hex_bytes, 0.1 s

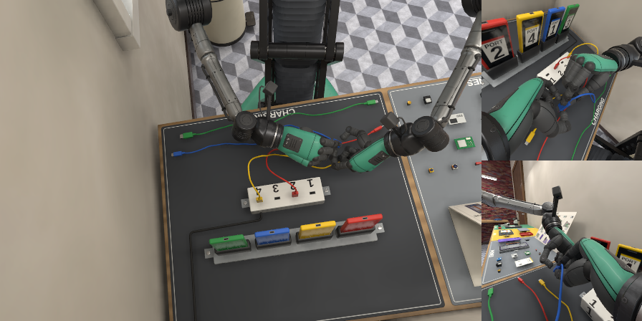R 135 894 375, 73 66 20, 60 -47 -65, 0, tips 14 36 124, 16 55 126, 6 45 63, -10 43 56, -22 42 51. L 145 915 381, -53 56 64, 51 -39 77, 14, tips 17 -26 107, 18 -67 108, 6 -44 67, -10 -42 59, -22 -40 53. Base. Camera 1021, -9 93 35, 100 10 0

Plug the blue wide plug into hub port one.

800800800800800800FFF800800800800800800800800800800800800800800800800800800800800800D6C8008008008008008008007F0817800800800800800800800800800
